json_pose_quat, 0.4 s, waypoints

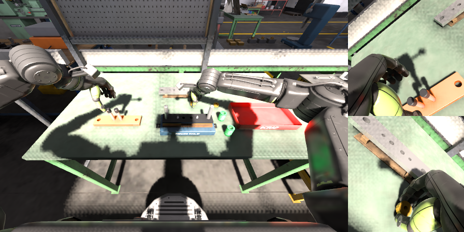R 569 -98 26, 0 0 -100, 100 9 0, 21, tips 15 28 124, 21 64 126, 4 64 125, -12 59 122, -28 61 109. L 459 269 128, 0 -7 -100, -100 5 0, 66, tips 15 -6 124, 21 -87 126, 4 -87 125, -12 -88 122, -28 -89 109. Base. Head 0 48. Camera 101 1 440, 67 0 -74, 0 -100 0
{"right": {"position": [0.569, -0.098, 0.026], "rotation": [0.002, 0.674, 0.739, -0.001], "gripper": 0.021, "thumb": [0.015, 0.028, 0.124], "index": [0.021, 0.064, 0.126], "middle": [0.004, 0.064, 0.125], "ring": [-0.012, 0.059, 0.122], "little": [-0.028, 0.061, 0.109]}, "left": {"position": [0.459, 0.269, 0.128], "rotation": [0.027, 0.688, -0.725, 0.026], "gripper": 0.066, "thumb": [0.015, -0.006, 0.124], "index": [0.021, -0.087, 0.126], "middle": [0.004, -0.087, 0.125], "ring": [-0.012, -0.088, 0.122], "little": [-0.028, -0.089, 0.109]}, "base": [0.000, 0.000, 0.000], "head": [0.002, 0.836]}

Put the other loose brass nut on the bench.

{"right": {"position": [0.569, -0.098, 0.017], "gripper": 0.006, "thumb": [0.016, 0.041, 0.120], "index": [0.020, 0.056, 0.123], "middle": [0.004, 0.060, 0.124]}, "left": {"thumb": [0.015, -0.007, 0.124], "middle": [0.004, -0.088, 0.125], "ring": [-0.012, -0.087, 0.122], "little": [-0.027, -0.089, 0.109]}, "head": [0.001, 0.834]}
